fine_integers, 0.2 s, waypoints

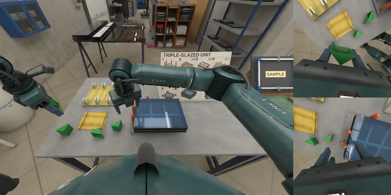R 418 83 179, 17 4 -98, 45 -89 4, 78. L 385 365 214, 13 -13 -98, -71 -70 0, 58. Base. Head 0 45. Camera 111 0 549, 71 0 -71, 0 -100 0
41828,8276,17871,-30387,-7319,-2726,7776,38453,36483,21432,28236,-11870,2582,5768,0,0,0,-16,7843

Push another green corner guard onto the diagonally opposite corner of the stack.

41459,12968,15879,-30148,-8320,-1887,7776,38457,36482,21433,28226,-11866,2589,4500,4,15,0,-14,7835
